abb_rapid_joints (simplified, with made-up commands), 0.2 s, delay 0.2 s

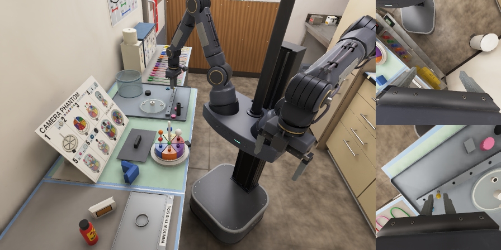R joints 63 10 -19 120 1 31 -11, 111 -526 69, 0 0 -100, 95 31 0, 25. L joints -17 5 -23 94 -18 80 -3, 397 323 307, 0 0 -100, 0 100 0, 110. Torso joints 575. Base. Camera 854 459 758, -52 -58 -63, -76 64 4
T_ROB_R: MoveAbsJ [63.3,10.1,-19.0,119.5,1.2,30.8,-10.6], v10, fine, tool0;
T_ROB_R: g_MoveTo 24.8;
T_ROB_L: MoveAbsJ [-17.4,5.1,-23.2,93.7,-18.2,80.0,-2.7], v10, fine, tool0;
T_ROB_L: g_MoveTo 110.0;
Set_torso [574.8];
Set_base [0.0,0.0,0.0];

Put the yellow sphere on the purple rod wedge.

T_ROB_R: MoveAbsJ [66.7,12.6,-15.5,119.7,1.2,28.1,-10.4], v80, fine, tool0;
T_ROB_L: MoveAbsJ [-17.4,5.2,-23.2,93.8,-18.2,80.0,-2.7], v10, fine, tool0;
